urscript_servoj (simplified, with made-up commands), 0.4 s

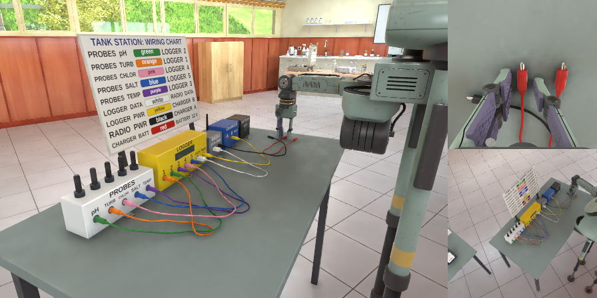R joints 93 99 -94 78 99 -88 82, 580 -488 19, 0 0 -100, -99 13 0, 30. Torso joints 618. Base. Camera 199 833 436, 44 -83 -34, -88 -47 0
servoj([1.6242, 1.7278, -1.6387, 1.3617, 1.7353, -1.5362, 1.4344])
rq_move(192)
set_torso([0.618])
set_base([0.000, 0.000, 0.0000])

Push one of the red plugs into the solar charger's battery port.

servoj([1.6247, 1.7227, -1.6354, 1.3620, 1.7300, -1.5380, 1.4345])
rq_move(255)
set_torso([0.619])
set_base([0.000, 0.000, 0.0001])
